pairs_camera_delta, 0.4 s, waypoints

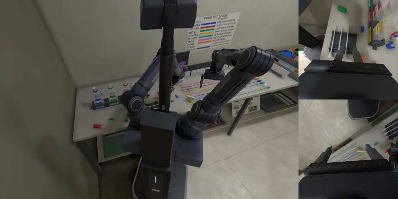R 406 -84 1019, 3 73 69, -97 -14 20, 110. L 93 -43 1270, -62 69 36, -31 -65 70, 28. Base. Camera 970, -3 -73 -69

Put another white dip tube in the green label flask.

R: rotation rx=+0.0 ry=-0.1 rz=+0.1 | L: position x=+31 y=+41 z=+40 rotation rx=-0.7 ry=+0.1 rz=+3.0
